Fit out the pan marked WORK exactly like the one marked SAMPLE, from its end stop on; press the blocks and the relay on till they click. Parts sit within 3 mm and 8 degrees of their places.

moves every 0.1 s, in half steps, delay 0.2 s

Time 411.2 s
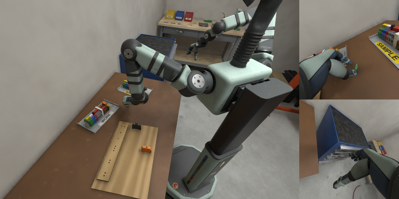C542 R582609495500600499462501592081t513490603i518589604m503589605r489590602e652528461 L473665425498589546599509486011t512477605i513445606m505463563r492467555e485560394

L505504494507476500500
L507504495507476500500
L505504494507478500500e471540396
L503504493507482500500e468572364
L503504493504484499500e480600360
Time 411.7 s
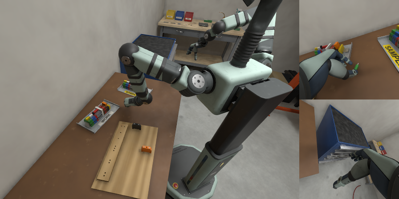C542 R582609495500600499462501592081t513490603i518589604m503589605r489590602e652528461 L474666425488585551599509509011t512477605i513445606m505463563r492467555e483563389

L504504495503484500500
L502502496503484500500
L505504497504484499500
L508504497506484501500e557632428
L508506494506480501500e560616450
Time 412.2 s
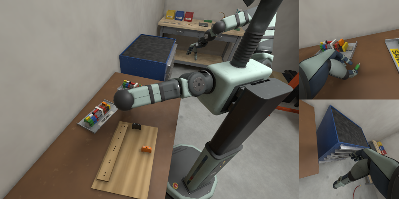C542 R582608494500600499462501592081t513490603i518589604m503589605r489590602e652528461 L473667424480582554597508525011t512477605i513445606m505463563r492467555e481592353

L507504495507478500500e558596471
L506502498507476500500e546574489
L506504498507476500500
L506504498507476500500
L504504499507478500500
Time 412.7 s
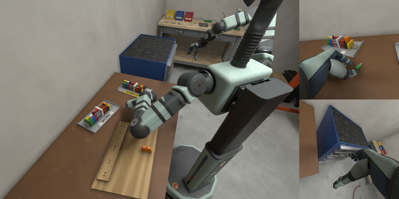C542 R582608495500600499462501592081t513490603i518589604m503589605r489590602e652528461 L474668423469579553590505544011t512477605i513445606m505463563r492467555e496622341

L504504499508478501500
L505504497508478501500
L505502497507480500500
L503502498506484498500e518528512
L502500499503490500500
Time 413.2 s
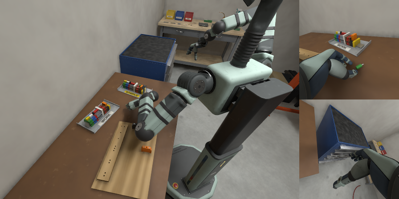C542 R582609495500600499462501592081t513490603i518589604m503589605r489590602e651528461 L474669423458575551578502562011t512477605i513445606m505463563r492467555e502632343

L502498499
hold
hold
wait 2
L502498496
L499498488 B502498498
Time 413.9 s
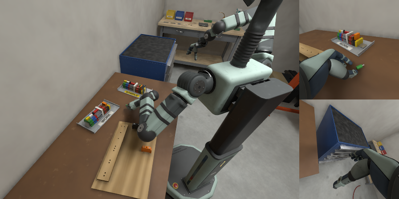C542 R582609495500600499462501592081t513490603i518589604m503589605r489590602e651528461 L474670423455574550574500567011t512477605i513445606m505463563r492467555e504635345

L496498481500498500500 B504497496
L494498477 B505495494
L494498470500496500500 B507494493
L489496461 B508492491
L487498455500496500500 B509491490
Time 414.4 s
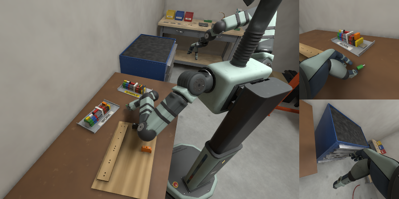C542 R585609497500600499463501593081t513490603i518589604m503589605r489590602e653528462 L473670422455574550575500567011t512477605i513445606m505463563r492467555e504633345

L486498451500494500500 B510490489
L486496448500494500500e505470464 B511490488
L485498448500494500500e503464465 B511489488
L484498447e499458466 B512489488
L483498447500496503500 B512490488
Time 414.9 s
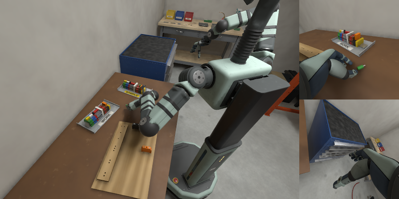C542 R592608505500600499467501594081t513490603i518589604m503589605r489590602e659528467 L474669422456575550574500567011t512477605i513445606m505463563r492467555e506625345

L485498450500494503500 B511490488
L486498455500494500500 B509491489
L490498457500496500500 B508492490
L490498461500496500500 B507493492
L491498468 B506494493
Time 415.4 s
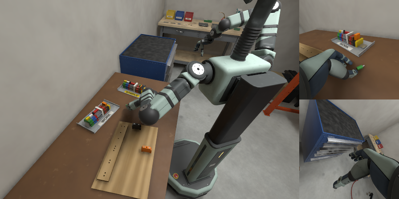C542 R600609512500600499470501596081t513490603i518589604m503589605r489590602e665528472 L473670423455574550575500567011t512477605i513445606m505463563r492467555e506612350

L494500478500496500500 B505496495
L498500486 B503497497
hold
hold
L502498496
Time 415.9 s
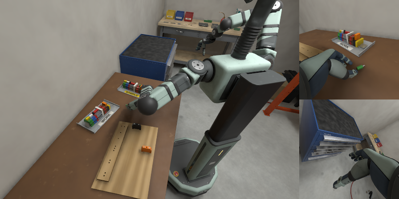C542 R604609516500600499473501596081t513490603i518589604m503589605r489590602e669528474 L474670423455574550574500567011t512477605i513445606m505463563r492467555e503603356

hold
hold
hold
L495500507500496500500
L489504515500494500500
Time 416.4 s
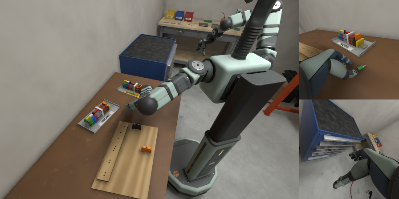C542 R604609516500600499473501596081t513490603i518589604m503589605r489590602e669528474 L474670422455574550574500567011t512477605i513445606m505463563r492467555e503602356

L488508516500492500500
L488510516500494500500
L491512514500496500500
L494510508
L500506503
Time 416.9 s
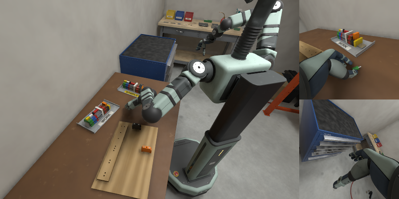C542 R604608516500600499473501596081t513490603i518589604m503589605r489590602e669528474 L470672426453575547570500571011t512477605i513445606m505463563r492467555e509614355

hold
hold
hold
L501500499
hold
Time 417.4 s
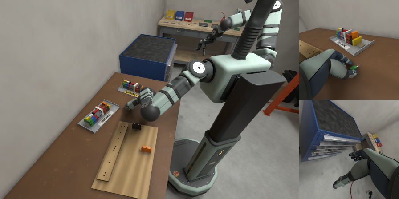C542 R604609516500600499473501596081t513490603i518589604m503589605r489590602e669528474 L470673427453575547570500571011t512477605i513445606m505463563r492467555e507614357

L500502497
hold
L501502499
hold
L501498499
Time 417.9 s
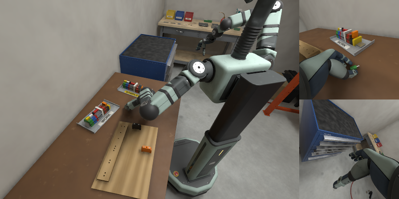C542 R604609516500600499473501596081t513490603i518589604m503589605r489590602e669528474 L469674427453575547570500571011t512477605i513445606m505463563r492467555e506613358

hold
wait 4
Lt500498500i500502500
L504498499t500494500i501506500
Li501507500
Lt500494500i501507500
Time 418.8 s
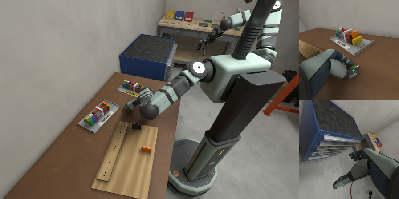C542 R604609516500600499473501596081t513490603i518589604m503589605r489590602e669528474 L469674427453575547570500571010t513477605i513445606m505463563r492467555e506613358

L501498499t499494500i500507500
Lt500498499i500504499
Lt500495498i500506497m500500498r500499499
Lm500500497r500500498
Li501504498r500500497
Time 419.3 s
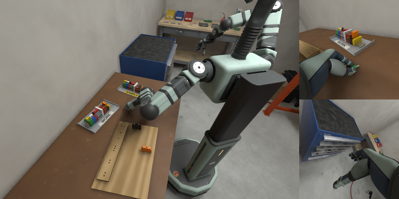C542 R604609516500600499473501596081t513490603i518589604m503589605r489590602e669528474 L469674427453575547570500571001t513472605i513452607m505463563r492467555e506613358

Lm500500497
hold
Lr500499499
hold
hold
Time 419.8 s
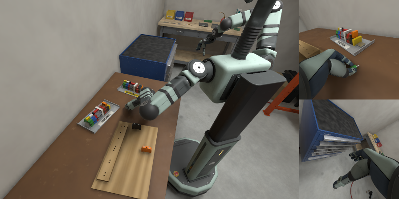C542 R604609516500600499473501596081t513490603i518589604m503589605r489590602e669528474 L469674427453575547570500571001t513471605i514452605m505463558r492466552e506613358

hold
L501500499
hold
L501502499
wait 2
L501486499
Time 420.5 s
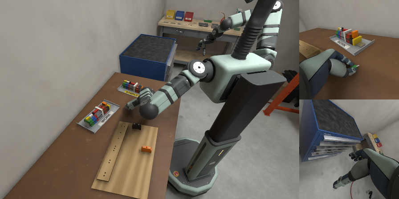C542 R605609516500600499473501596081t513490603i518589604m503589605r489590602e669528474 L469674427453574547570500571001t513471605i514452605m505463558r492465552e505612359

L502472496
L501466486493508498500
L501468477488516495500
L499472466482522492500
L497472460478526493500
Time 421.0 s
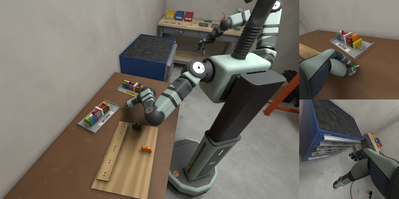C542 R604609516500600499473501596081t513490603i518589604m503589605r489590602e669528474 L469669425456577546573501568001t512471605i514452605m505463558r492465552e512617354

L498472459476528492500e563550486
L498474456475526490500e544552498
L500478455477526489500e505482488
L497476455475526490500e485426468
L498478456475526490500e491420465
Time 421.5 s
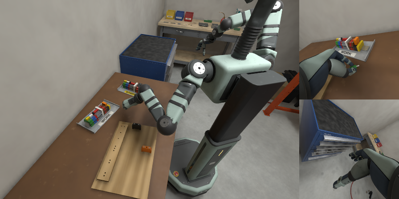C542 R604608516500600499473501596081t513490603i518589604m503589605r489590602e669528474 L469662414472589537587507548001t512471605i514452605m505463558r492465552e526624347

L498478459476526492500e499428472
L498480462478526490500e503436476
L498482464478524490500e501442483
L498486467478524490500t502495499m500500499r500500499e501444486
L499490469479524492500e505450488
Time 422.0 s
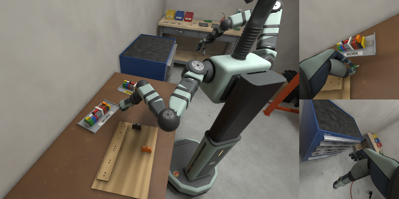C542 R604608516500600499473501596081t513490603i518589604m503589605r489590602e669528474 L468658402489597521597506524001t512471605i514452605m505463558r492465552e524605339

L499490469479524492500e505462490
L499492469478522493500e500472497
L500494470476518497500e494464503
L500496470473514500500e484454506
L502498472473512503500e485462508
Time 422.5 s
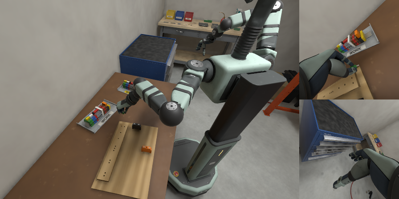C542 R604609516500600499473501596081t513490603i518589604m503589605r489590602e669528475 L468656394498600501600502501001t514471605i514452605m506463557r492465551e525593337

L502500472473510506500e483472508
L502500472473508506500e477468513
L503502473473508506500e472458520
L503504476473508506500e473470521
L503504476473508506500e473482521
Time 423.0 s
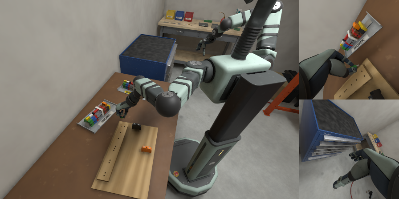C542 R604608516500600499473501596081t513490603i518589604m503589605r489590602e669528474 L467656385494597476600504491001t514471605i514452605m506463557r492465551e521583339

L501504475473508506500e473478524
L503506476473508506500e467472532
L503508479476506506500e463480536
L503508479476506506500e464484538
L501508477476508506500e459484545
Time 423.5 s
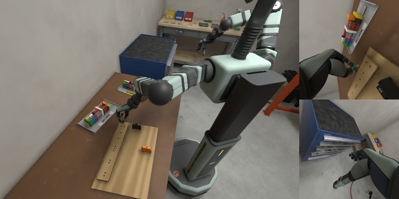C542 R604609516500600499473501596081t513490603i518589604m503589605r489590602e669528474 L467657379487587453598505482001t514471605i514452605m506463557r492465551e513576346

L503508479476508506500t499495498e455488554
L503508479476506506500e453498558
L500506482477506504500e453506564
L495500486480506505500e455494573
L498500489484504503500e457490584
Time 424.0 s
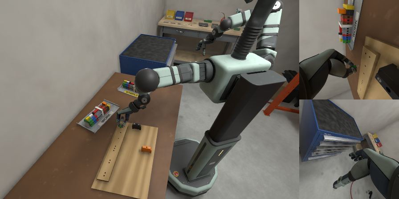C542 R604609516500600499473501596081t513490603i518589604m503589605r489590602e669528474 L467660373480574436597505475001t512471604i514452605m506463557r492465551e502573358

L505506490489502502500e465498572
L509508492e481504539
Lt501496499
L502498496
hold
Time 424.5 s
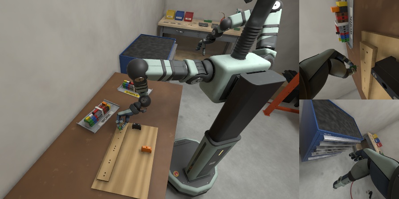C542 R604609516500600499473501596081t513490603i518589604m503589605r489590602e669528474 L467661370477567429596503472000t512471604i514452605m506463557r492465551e492572375

L503500500
L501510504e492510515
L500518506e489518523
L503520503e489518521
L503514500
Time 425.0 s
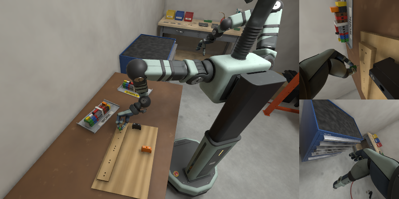C542 R604609516500600499473501596081t513490603i518589604m503589605r489590602e669528474 L467663371477567429596503472001t513471604i514452605m506463557r492465551e492573377

hold
L504500499
hold
hold
L501500499
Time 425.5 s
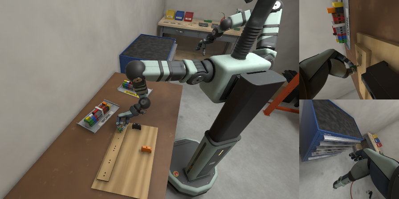C542 R604609516500600499473501596081t513490603i518589604m503589605r489590602e669528474 L467665371477567429596503472001t513471604i514452605m506463557r492465551e490576380

hold
L504502499
L504502499
L501502499
L501502499
L503504500
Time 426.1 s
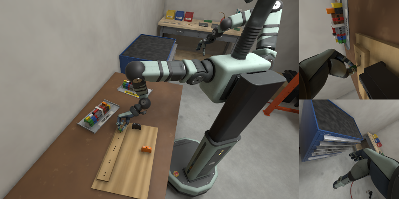C542 R604609516500600499473501596081t513490603i518589604m503589605r489590602e669528474 L467666371477567429596503472001t513471604i514452605m506463557r492465551e490577380

L503504500
L501504499
L503504497t502495499i500504499
L504506499
L503506500
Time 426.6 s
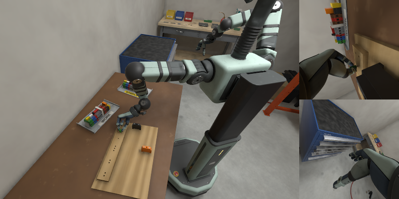C542 R604609516500600499473501596081t513490603i518589604m503589605r489590602e669528474 L467668371477567429596503472001t513471604i514452605m506463557r492465551e490578380

L501504499
hold
hold
Lt500496499
Lt500498500i500502500
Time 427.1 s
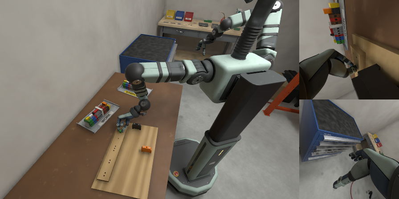C542 R604609516500600499473501596081t513490603i518589604m503589605r489590602e669528474 L467669371477567429596503472000t514470604i513452606m506463557r492465551e489580380

Lt500501500i500499500
hold
hold
Lt500501500i500499500
Lt500502500i499498500
Lt500506500i499493500m500500501r500500501
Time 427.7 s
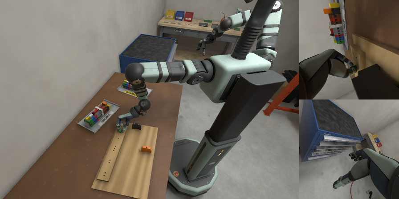C542 R604609516500600499473501596081t513490603i518589604m503589605r489590602e669528474 L467669371477567429596503472002t513472605i513451606m506463557r492465551e489580380

Lt500508500i500491500m500501503r500501503
Lt500506500i500493500r500501504
Lm500501503
Lm500500502r500500502
hold
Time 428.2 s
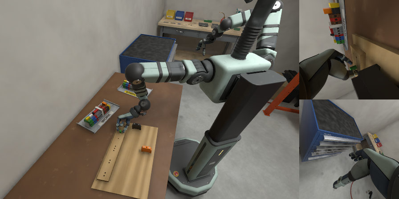C542 R604609516500600499473501596081t513490603i518589604m503589605r489590602e669528474 L467669371477567429596503472013t513479605i513443606m506464560r492466553e489580380

Lm500499501
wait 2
L504484502e496484522
L505472506e495472537
L505472506504500499500e501456537
L506480500513498496500e511426525
L505486493519498494500e522408510
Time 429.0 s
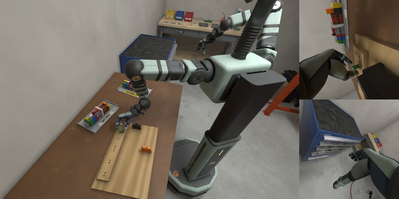C542 R604609516500600499473501596081t513490603i518589604m503589605r489590602e669528474 L467666372477567429596503472015t513480605i513442606m506463562r492466555e489576384

L505490490523498493500e533412495
L503490492526498493500e536422486
L503492492527496492500
L500490492529496493500
L499490490530498492500
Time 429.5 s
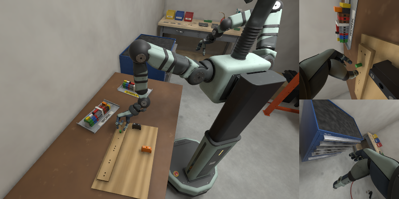C542 R604609516500600499473501596081t513490603i518589604m503589605r489590602e669528474 L468663371481577439596503474015t513480605i513442606m506463562r492466555e495556386

L499490490530498492500
L499492490529498493500
L502494490529498493500e509494486
L502494490529498493500
L500494492527498494500
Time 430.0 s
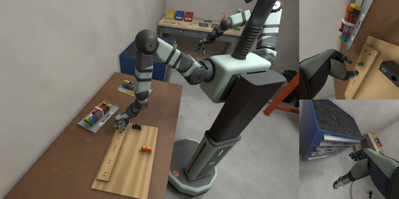C542 R604609516500600499473501596081t513490603i518589604m503589605r489590602e669528474 L468662369489591460597502478015t513480605i513442606m506463562r492466555e501547383

L500498492524496494500
L503500492524496494500
L502502493524498494500
L502504493523498496500
L503506495519498494500
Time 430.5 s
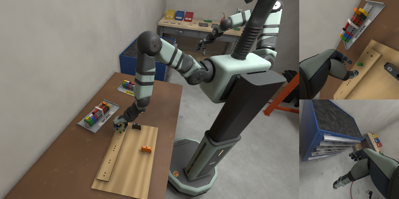C542 R604609516500600499473501596081t513490603i518589604m503589605r489590602e669528474 L468661367496599485598501481015t513480605i513442606m506463562r492466555e502547378

L503504497514498495500
hold
hold
L498506507501498501500t500499500i500502500
L492516515501496501500t500498499i500503499
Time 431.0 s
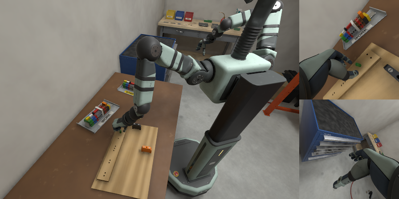C542 R604609516500600499473501596081t513490603i518589604m503589605r489590602e669528474 L468663367500600500598500482015t513480605i513442606m506463562r492466555e502550374

L494522511t500495499i500505499m500500499r500500499
L498522504t499500500i500501500m500500501r500500501
L501514499t500497500i500503500m500500499r500500499
Lm500500498r500500498
Lt500500501i500499500m500500501r500500501
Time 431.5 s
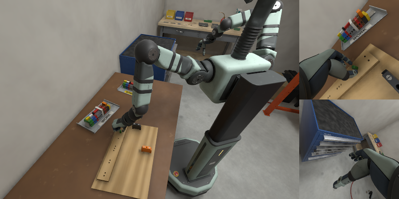C542 R604609516500600499473501596081t513490603i518589604m503589605r489590602e669528474 L467667369500600501599500484010t513477604i513445605m506463562r492466555e500554374

Lt500501500r500500501
Lt499500500i500501500
Lt500495500i500504500
hold
Lt500495500i500504500
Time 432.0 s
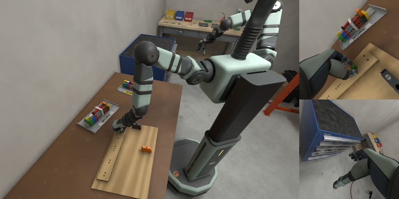C542 R604609516500600499473501596081t513490603i518589604m503589605r489590602e669528474 L467668369500600501599500484010t513477604i513445605m506463563r492466555e500554374

Lt500495500i500504500
Lt500495500i501504500
Lt500498499i500502499m500500499
Lt500495498i501505498m500500498r500500498
Lm500500497
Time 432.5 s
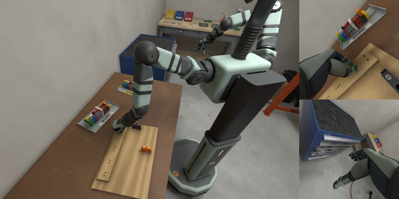C542 R604609516500600499473501596081t513490603i518589604m503589605r489590602e669528474 L467668369500600501599500484002t513471605i513450606m506463563r492466555e500554374

Lt501494498i501506498r500500497
Lm500500497
Lr500500498
Lm500500497r500499498
hold
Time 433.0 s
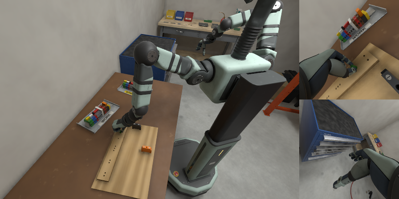C542 R604609516500600499473501596081t513490603i518589604m503589605r489590602e669528474 L467668369500600501599500484001t513470604i513451605m506463560r492466553e500554374

hold
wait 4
L501480499e504484510
L497460503
L480450526499506501500
L463452552500510500500
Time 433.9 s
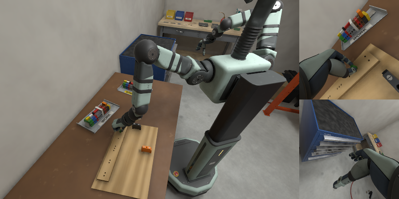C542 R604608516500600499473501596081t513490603i518589604m503589605r489590602e669528474 L466665369500600501599500484001t513471604i513451605m506463557r492465550e500553375

L448458568500514500500
L441466575500514500500
L439474576499516499500e497490535
L441480577500516500500e490500533
L439488579500516500500e484510527
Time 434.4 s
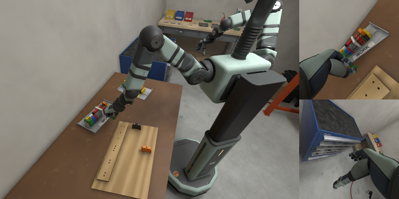C542 R604609516500600499473501596081t513490603i518589604m503589605r489590602e669528474 L454654385500600500596500474001t513471604i513451605m506463557r492465550e504543381

L439496579500516500500e479520522
L441502577500514500500e475528520
L445506573500514503500e473532518
L456506558500512503500
L469502541500508500500
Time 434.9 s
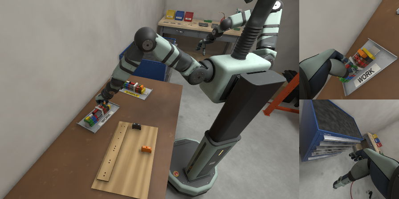C542 R604608516500600499473501596081t513490603i518589604m503589605r489590602e669528474 L437653406501600500592499460001t513471604i513451605m506463557r492465550e500547389

L486500520500504500500
hold
hold
hold
L506504500
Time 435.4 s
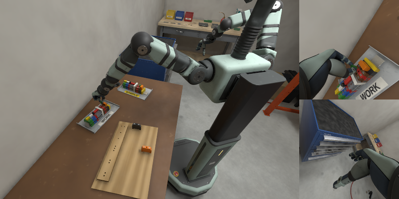C542 R604609516500600499473501596081t513490603i518589604m503589605r489590602e669528474 L431654414500600499589500455001t513471604i513451605m506463557r492465550e496551391

L507510502
L506512500
L501508499
L501504499
hold
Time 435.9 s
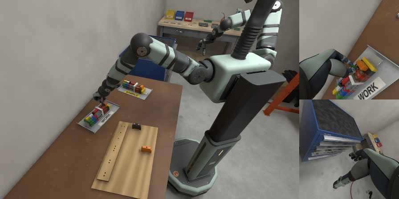C542 R604609516500600499473501596081t513490603i518589604m503589605r489590602e669528474 L431656414500600499589500455001t513471604i513451605m506463557r492465550e496553391

hold
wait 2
L503500497
L503502497
L504502499
L503502500
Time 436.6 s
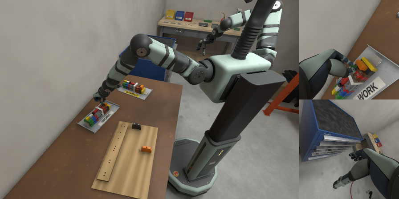C542 R604609516500600499473501596081t513490603i518589604m503589605r489590602e669528474 L431657414500600499589500455001t513471604i513451605m506463557r492465550e495553390

L503504500
L503504497
L503506497
L503506497
L501506499
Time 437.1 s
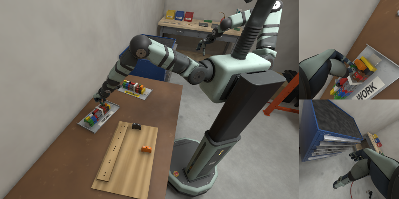C542 R604609516500600499473501596081t513490603i518589604m503589605r489590602e669528474 L432658414500600499589500455001t513471604i513451605m506463557r492465550e495554390

L501504499
hold
hold
L503498497t500497499i500503499
L503496497t500501500i500501500
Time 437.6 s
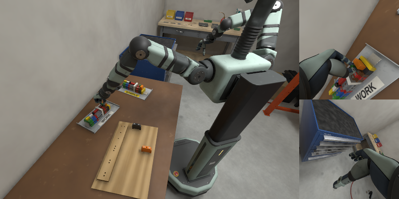C542 R604609516500600499473501596081t513490603i518589604m503589605r489590602e669528474 L432660414500600499589500455001t513471604i513451605m506463557r492465550e494556390

Li500499500
hold
Lt500501500i500499500
Li500498500
Lt500505500i500495500
